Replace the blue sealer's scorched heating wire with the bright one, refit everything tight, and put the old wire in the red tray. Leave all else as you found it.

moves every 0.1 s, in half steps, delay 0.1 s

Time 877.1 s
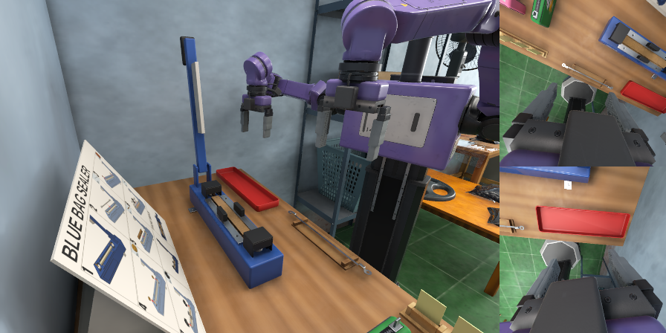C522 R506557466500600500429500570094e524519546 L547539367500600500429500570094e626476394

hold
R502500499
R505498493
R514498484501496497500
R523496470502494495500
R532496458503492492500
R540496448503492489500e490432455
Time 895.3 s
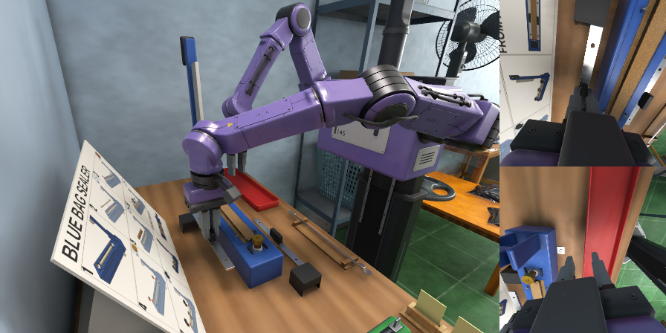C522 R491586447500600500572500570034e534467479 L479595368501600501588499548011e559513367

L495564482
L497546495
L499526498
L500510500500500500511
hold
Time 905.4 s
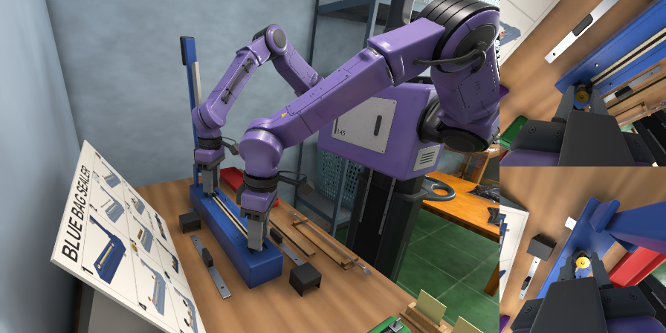C522 R473589420500600500553500585032e517483470 L506589360500600500554500584032e576488355

R500500500501648502500e539492453 L500500500500646500500e516536444
R500500500501646502500 L500500500500646500500
R500500500500646500500 L500500500500646500500
R500500500500646500500 L500500500500646500500
R500498500500638500500 L500500500500638500500
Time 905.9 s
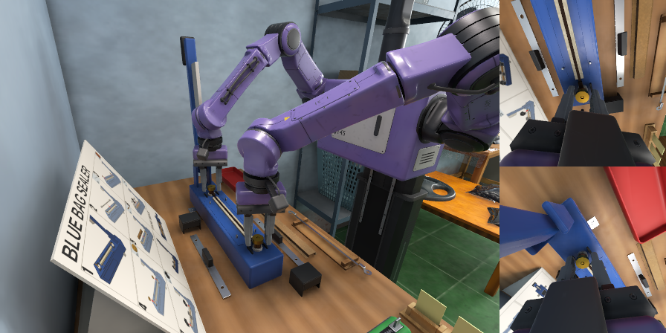C522 R473589420500600500599500489032e525482460 L506589360500600500599500489032e579496344

R500498500500596500500 L500500500501598502500e509530470
R500500500500542500485 L500500500501542502485
R500500500500466500500 L500500500500466500500
R501502502500406500500 L500500500500406500500
R501502502500368500500e464496543 L500500500500370500500e491464534
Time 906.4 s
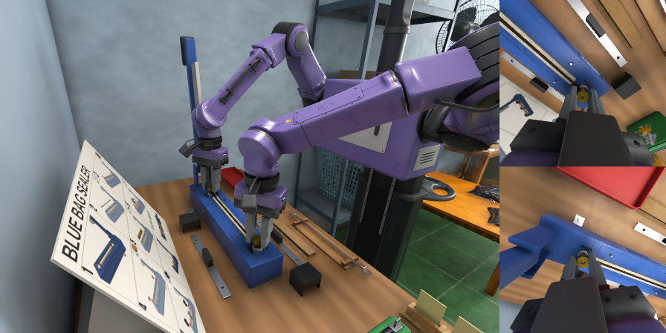C522 R473589420500600500593500462024e528482457 L506589360500600500593500462024e580499341

R501502502500356500500 L500500500500356500500
R501502502500352500490 L500500500500354500490
R500502500499352498500 L500500500499352498500
R500502500499352498500e456510554 L502500499499352498500e486468552
R500502500499352498500 L502500499499352498500
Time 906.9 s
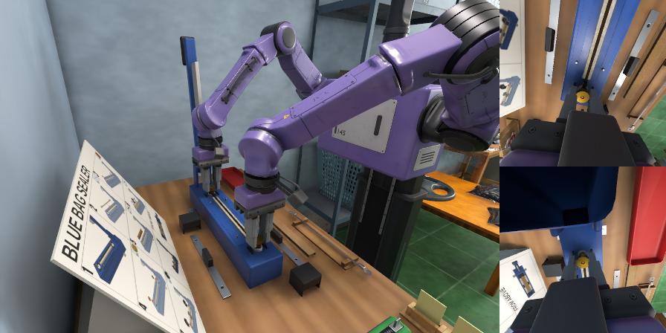C522 R473588420499600500577500564023e521482466 L506589360499600500577500564024e578491351

R500502500499352498500 L503500501502354499500
R500502500500352500500e456522554 L503500501502354499500
R500502500500352500500 L503500501502354499500
R500502500500352500500 L501500502501354497500
R500502500502352499500e460536548 L501500502501354497500
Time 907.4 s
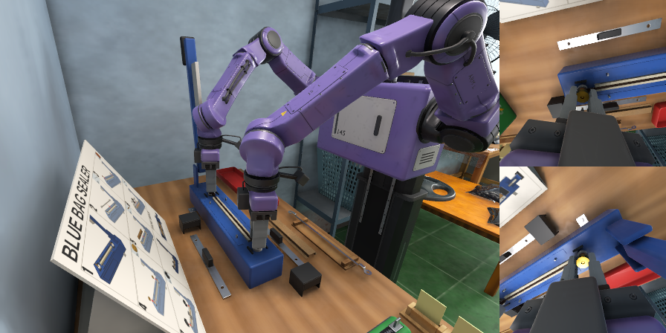C522 R473588420499600500477500597023e512485477 L506589360499600500477500597024e575485363

R500502500502352499500 L501500502502354499500
R500502500502352499500 L501500502500354500500
R500502500499360498500 L501500502500362500500
R500502500499400498500e478530527 L501500502500402500500
R502502499500456500510 L501500502500458500510
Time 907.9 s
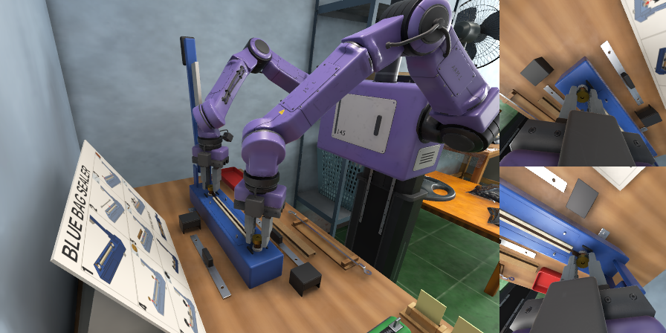C522 R473588420500600500402500520023e503494487 L506589360500600500402500519024e571483378

R502502499500532500508 L501500502500532500508
R502500499500592500500e517478480 L501500502500594500500
R499498498498630501500 L502500499500632500500e514502441
R499498498498644501500 L501500497500644500500
R500500500500646500500 L499500498498646501500
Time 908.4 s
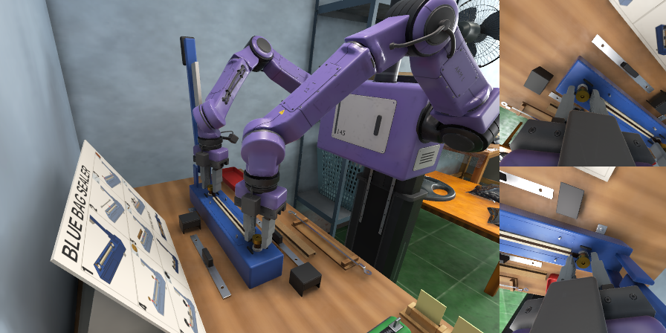C522 R473589420500600500430500572031e507490483 L506589360500600500431500572032e572483370

R500500500500646500500e536470457 L500498500498646501500
R500498500500646500500 L501500502500646500500
R500498500500646500500 L500500500500646500500
R500498500500646500500 L499500498500646500500
R500500500500646500500e539482453 L499500498500646500500e515530438
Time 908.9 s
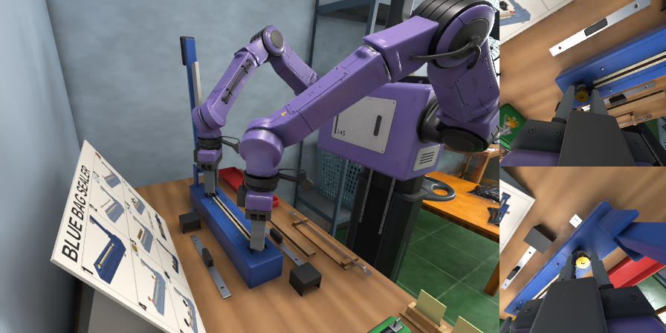C522 R473589420500600500533500594031e515484472 L506589360500600500534500594032e576487358

R500500500500646500500 L500498500500646500500
R498500501500646500500 L500498500500646500500
R498500501501646502500 L500500500498646501500
R500500500501646502500e540498455 L500500500498646501500e515540451
R500500500501646502500 L500500500500646500500
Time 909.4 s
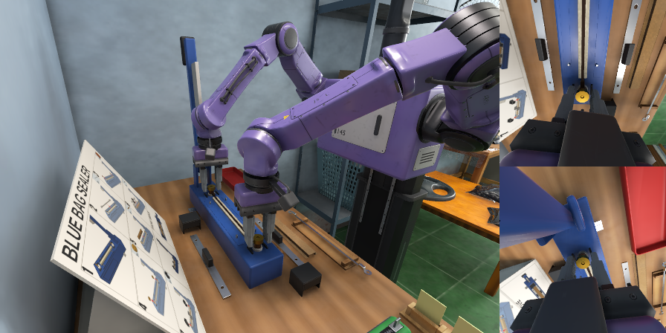C522 R473589420500600500597500523031e522482464 L506589360500600500597500522032e578493348

R500498500500638500500 L500500500500638500500
R500500500500598500500 L500500500500598500500
hold
R501500502500516500500 L501500502500516500500
R501500502
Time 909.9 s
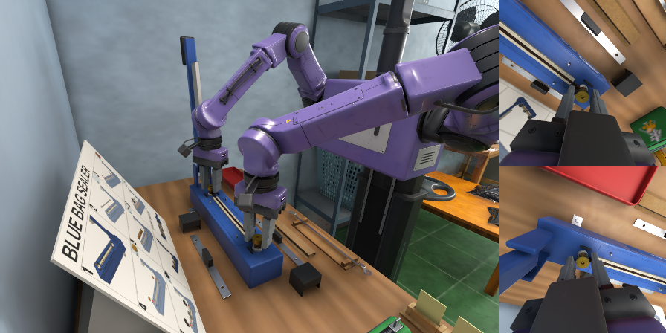C522 R473589420500600500586500449031e529482456 L506589360500600500586500449032e581500341

hold
R500500500500492500485 L500500500501492502485
R500500500500450500500 L500500500501450502500
R500500500500402500500 L500500500500402500500
R500500500500368500500 L500500500502368499500e491466534
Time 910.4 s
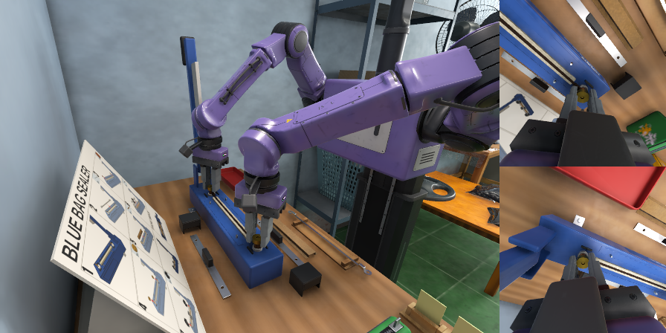C522 R473589420500600500596500472022e527482458 L506589360500600500596500471022e580497343

R500500500500356500493e460498550 L500500500500356500500
R502500499500354500500 L500500500500354500493
R502500499499354498500 L500500500500354500500
R502500499499354498500 L502500499502354499500e486468550
R502500499499354498500 L502500499501354497500
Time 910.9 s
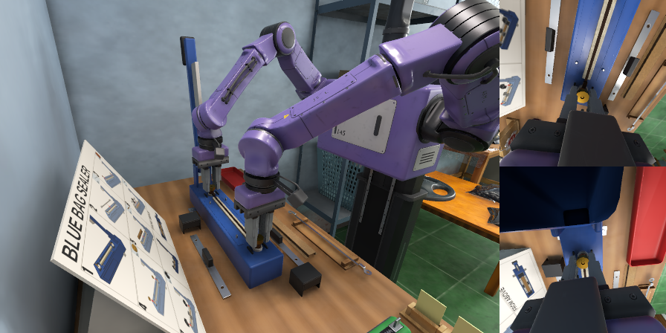C522 R473589420499600501576500564022e521482466 L506589360499600500577501564022e578491351

R502500499499354498500 L502500499501354497500
R502500499501354497500e454524555 L502500499501352497500
R502500499501354497500 L503500501500352500500
R502500499501354497500 L503500501500354500500e485482557
R502500499499354498500 L503500501500354500500
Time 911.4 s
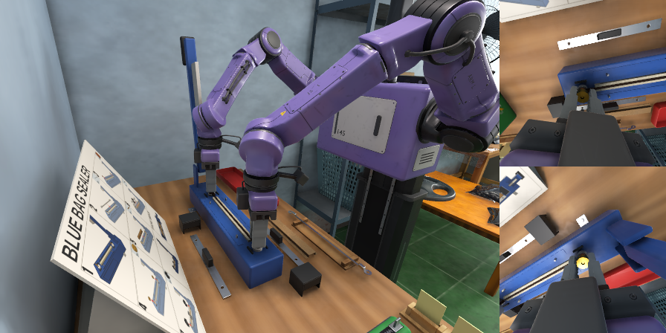C522 R473588420500600500466499594022e510487479 L506589360499600500466500594022e574484366

R502500499499354498500 L503500501500354500500
R502500499499354498500e465540545 L503500501502354499500
R502500499499362498500 L501500502502362499500
R500500500500402500500 L501500502500402500500
R500500500500458500510 L501500502499458498510
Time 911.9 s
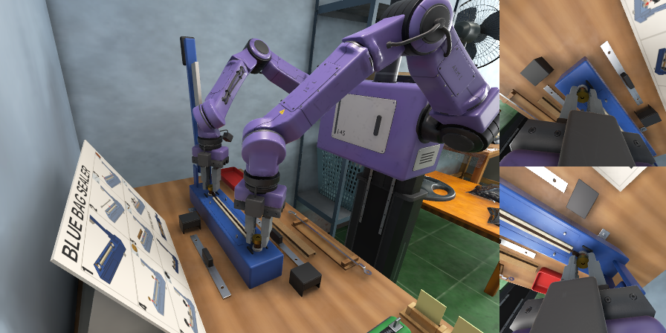C522 R473588420500600500402500519022e503494488 L506589360499600500402499519022e571483378

R502500499500532500500 L501500502499534498500
R502500499499594498500e516478478 L501500502500594500500
R502500499499630498500 L500500500500632500500
R500498500500644500500 L502500499500644500500
R500500500500646500500e534466457 L502500499500646500500e517510433
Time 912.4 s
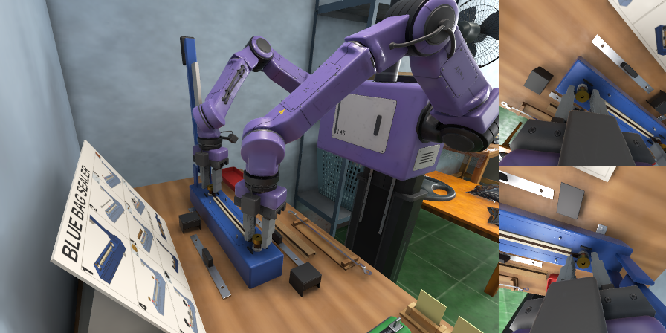C522 R473589420500600500430500572032e507490483 L506589360500600500431500572032e572483371

R500498500500648500500 L500498500500646500500
R500500500500646500500 L500498500500646500500
R500498500500646500500e539476453 L499500498500646500500
R500500500500646500500 L499500498500646500500
R500498500500648500500 L500500500500646500500
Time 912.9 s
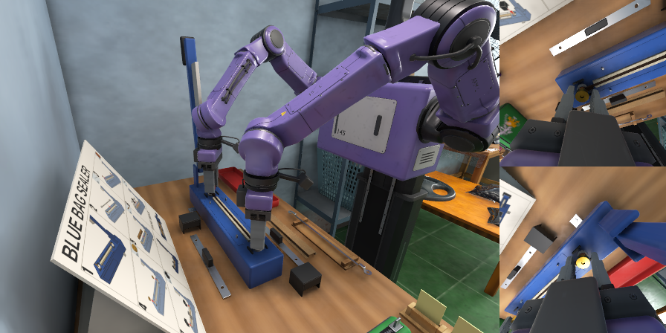C522 R473588420500600500523500597032e513484475 L506589360500600500523500597032e575486360

R500500500500646500500e539488453 L500500500501646502500
R498498501501646502500 L500500500501646502500
R500500500500646500500 L500500500500646500500e515538447
R500500500500646500500 L500500500498646501500
R500500500500646500500 L500500500498646501500
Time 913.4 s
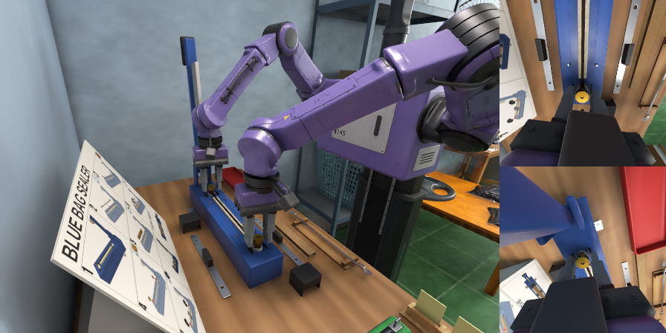C522 R473588420500600500599500511032e524482462 L506589360500600500599500511032e579495346

R500500500500638500500 L500500500500638500500
R500500500500598500500 L500500500500598500500
R500500500500542500485e507502492 L500500500500542500485
R501500502500466500500 L501500502501468502500e500494504
R499500503500406500500 L501500502500406500500
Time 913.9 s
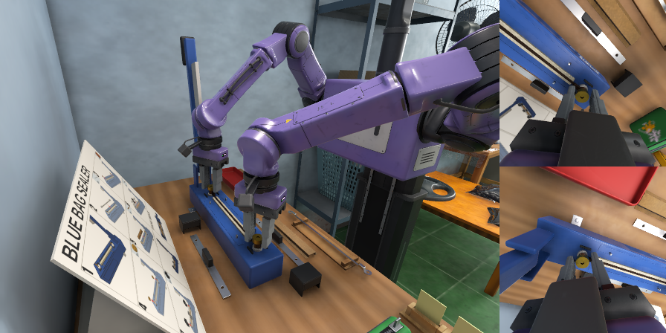C522 R473588420500600500590500456024e528482457 L506589360500600500590500456024e580499342

R501500502500368500500 L501498502500370500500
R501500502500354500500 L501498502500356500500e489462540
R501500502500352500500 L501498502500352500500
R501500502500354500490e455506553 L501498502500352500490
R501500502500354500500 L501498502500352500500
